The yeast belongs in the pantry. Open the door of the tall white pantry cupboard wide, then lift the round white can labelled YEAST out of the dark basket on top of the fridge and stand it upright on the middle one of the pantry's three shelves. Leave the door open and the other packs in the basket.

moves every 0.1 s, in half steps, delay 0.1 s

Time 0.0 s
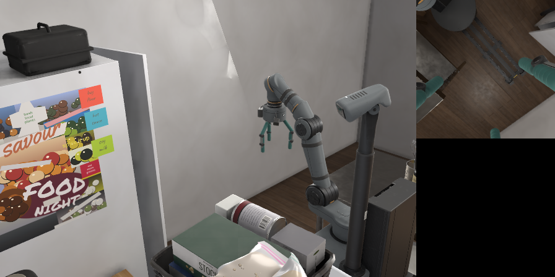C525 R558717681500600500422500437128e586678642

hold
B503500500
B510500500
B521500500
B532500500
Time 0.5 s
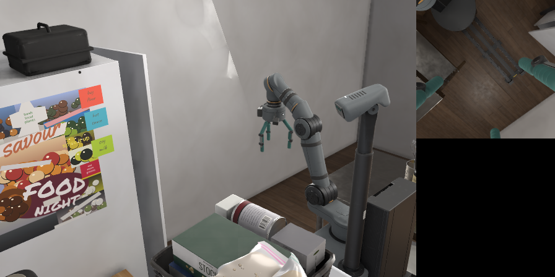C525 R557716682500600501422500437128e585678643

B542500500
B550500500
B557500500
B561500500
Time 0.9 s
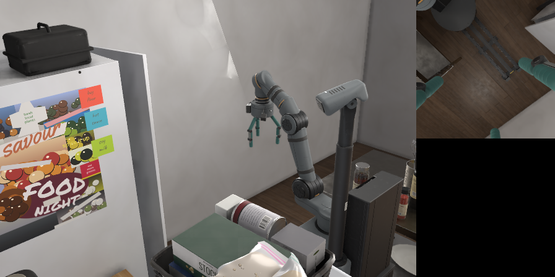C525 R547717695500600501422500437128e575678656

B565500500
B567500500
B568500500
B566500500
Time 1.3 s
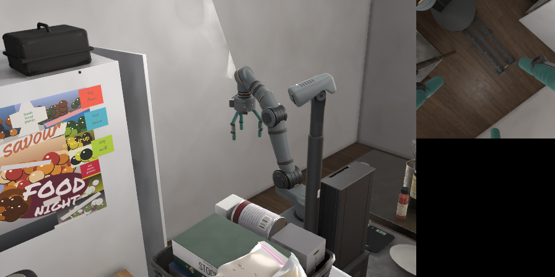C525 R529717716500600500422500437128e557678678

B563500501
B557500501
B551499500
B543499500
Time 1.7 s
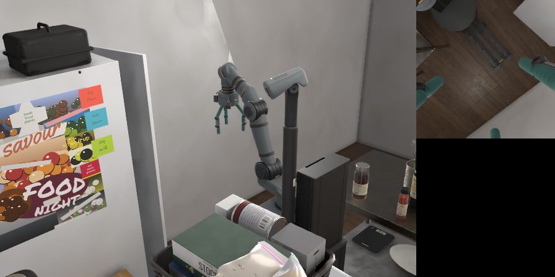C525 R511717738500600500422500437128e539678699

B534500500
B524501500
B514500500
hold
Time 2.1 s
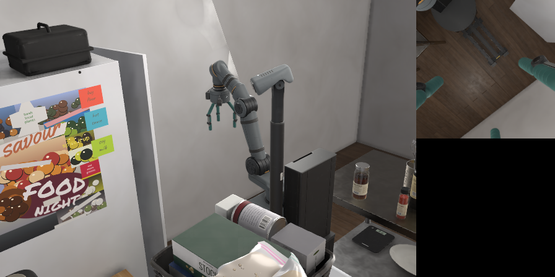C525 R501717750500600500422500437128e530678711

hold
hold
hold
hold
